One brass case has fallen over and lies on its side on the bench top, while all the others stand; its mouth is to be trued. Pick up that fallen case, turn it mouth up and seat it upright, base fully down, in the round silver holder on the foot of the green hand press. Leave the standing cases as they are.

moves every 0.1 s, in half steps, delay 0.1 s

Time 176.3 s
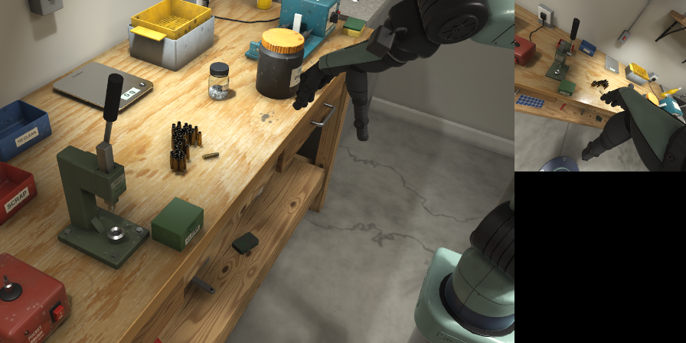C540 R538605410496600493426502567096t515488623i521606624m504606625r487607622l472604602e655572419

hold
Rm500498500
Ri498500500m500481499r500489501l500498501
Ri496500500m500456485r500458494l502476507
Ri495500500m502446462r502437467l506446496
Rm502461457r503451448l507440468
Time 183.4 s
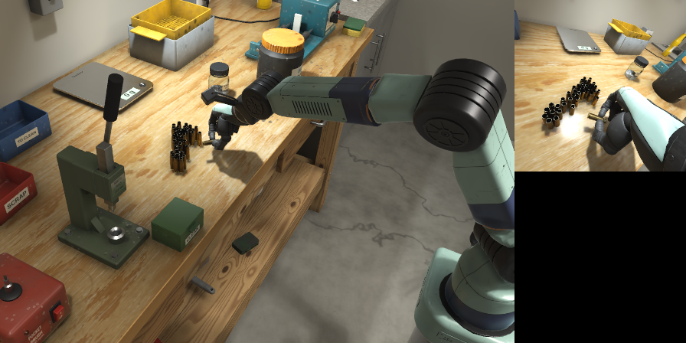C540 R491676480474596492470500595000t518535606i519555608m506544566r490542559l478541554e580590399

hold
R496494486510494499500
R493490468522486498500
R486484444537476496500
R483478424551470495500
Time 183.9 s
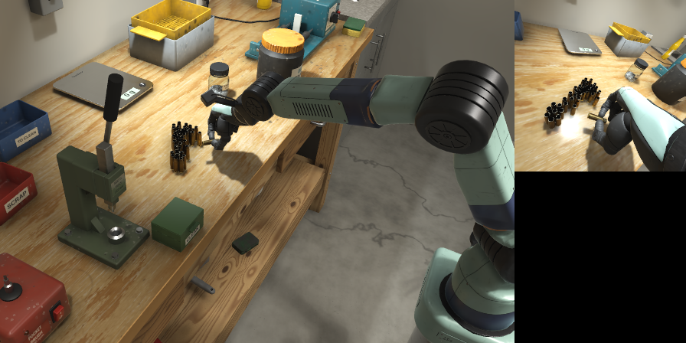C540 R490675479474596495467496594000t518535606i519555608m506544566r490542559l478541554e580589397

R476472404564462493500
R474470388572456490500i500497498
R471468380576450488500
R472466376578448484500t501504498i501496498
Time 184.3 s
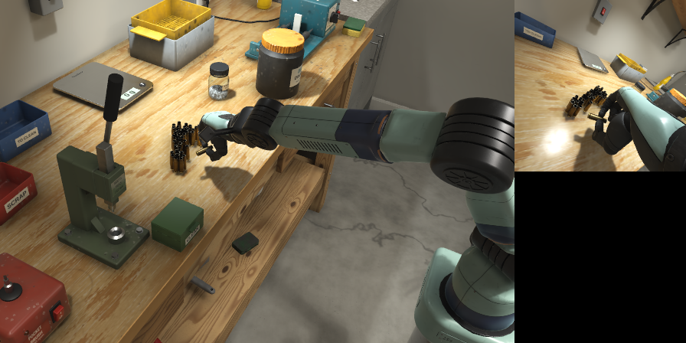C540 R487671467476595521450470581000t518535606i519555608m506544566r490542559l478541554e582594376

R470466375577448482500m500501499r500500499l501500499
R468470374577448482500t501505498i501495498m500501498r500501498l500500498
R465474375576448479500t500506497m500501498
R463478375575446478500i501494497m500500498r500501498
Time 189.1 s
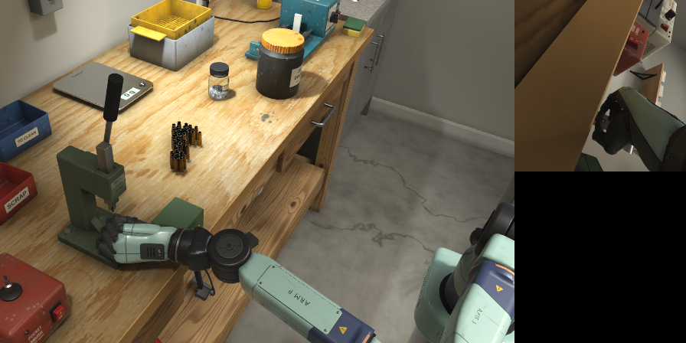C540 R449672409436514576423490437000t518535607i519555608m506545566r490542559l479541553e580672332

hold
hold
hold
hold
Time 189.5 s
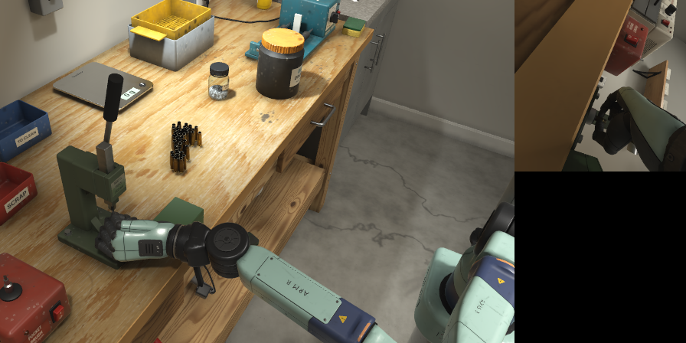C540 R449672409437519575422490438000t517535607i519555608m506545566r490542559l479541553e579664332

Rt501503499i500498499
Rt500501500i500499500
Rt500499500i500501500
Rt500496501i500503500
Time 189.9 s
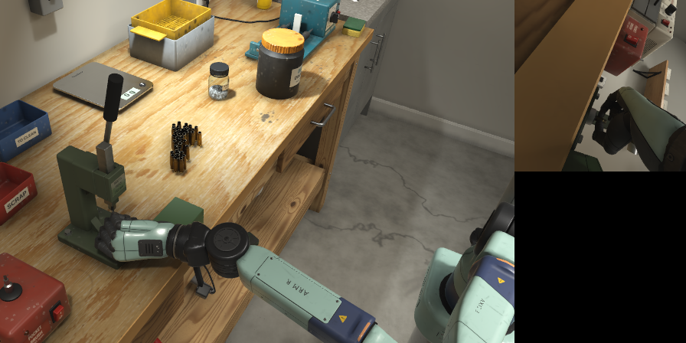C540 R449672409437519575422490438000t517535607i519556609m506545566r490542559l479541553e579664332

Rt500494501i500505500
Rt500495499i499508499m500499504r500500502l500499502
Rt500499499i499505499m500499505r500500503l501498503
Rm500500505r500500504l501498503
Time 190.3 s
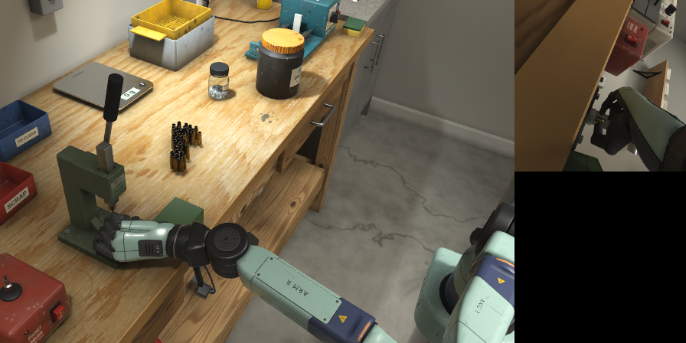C540 R449672409437519575423490438009t517529607i518562608m506544568r490541560l479540554e579664332

Rm500500504l501499503
R505500496m500500503l500500502
R508500491t500497500i499503500r500500502
R514500483l500500501
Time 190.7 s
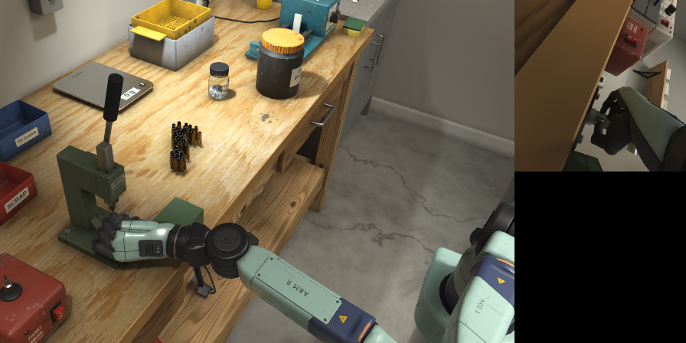C540 R449672409437519575423490438008t517530607i518564608m506544573r490541564l479538558e580664332

R518498476t499495500i499505500l500500501
R528492467498500496500t498487503i498515504r500499501
R536482456496500491500t499494502i499506501l500501501
R542466446490500485500t499489504i499512506
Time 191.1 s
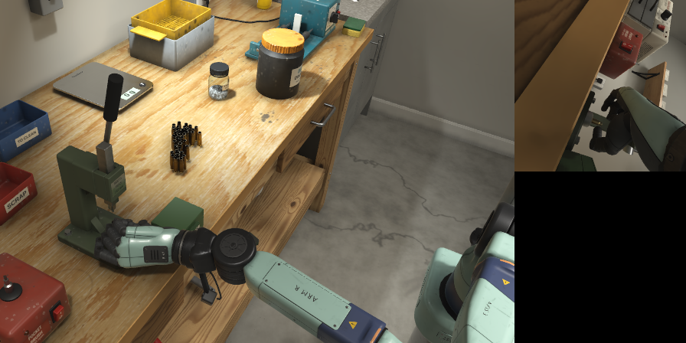C540 R452672405437520575423490438024t516520608i516575610m506544574r490541565l479539559e583662329

R548452440487500479500t500488511i499517514
R549444438484500475500t500478515i500525514e570296519
R548442440484498475500t501475509e571280549
R543442444486498476500t502482502i501510499e567278584
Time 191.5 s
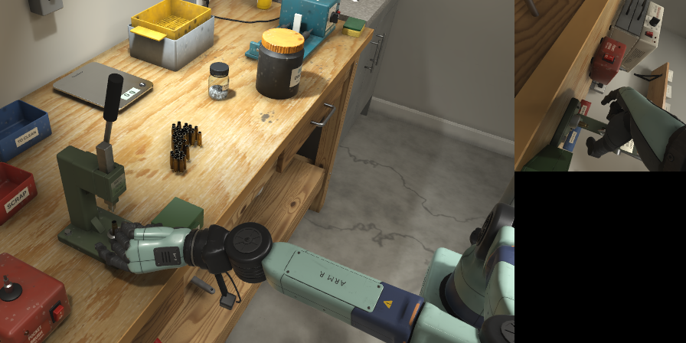C540 R460665396440532573422495438056t516501623i515600625m506544574r490540566l479539560e592638328

R539444451487500479500t499492500
R533446454488500481500t498497500
R528452463490498485500
R520458470
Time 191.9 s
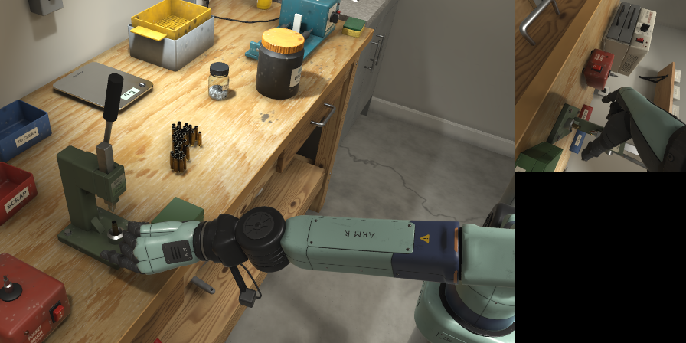C540 R466658388445544571421500438071t515488623i516603625m506544574r490540566l479539560e602604343

R514470480496498495500
hold
hold
hold
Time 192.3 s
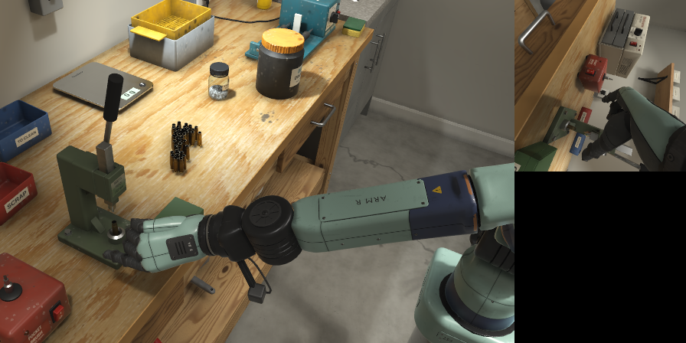C540 R468654385445547569422500438071t515488623i516604624m506544574r490540566l479539560e605589360

hold
hold
hold
hold
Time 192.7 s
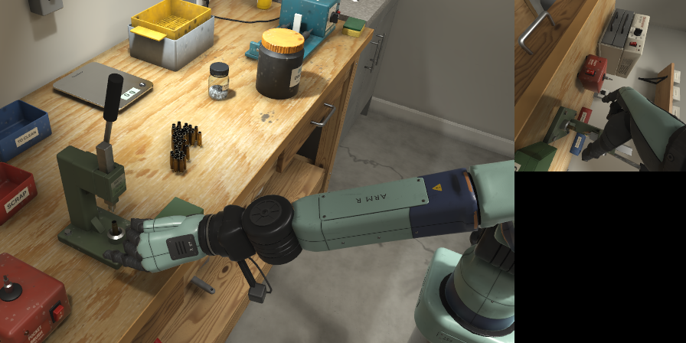C540 R468653385445547569422500438071t515488623i516604624m506544574r490540566l479539560e605589360

hold
hold
hold
hold
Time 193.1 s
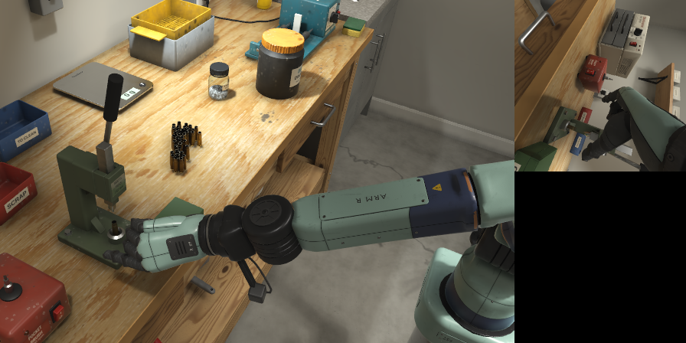C540 R468654385445547569422500438071t515488623i516604624m506544574r490540566l479539560e605589360

done
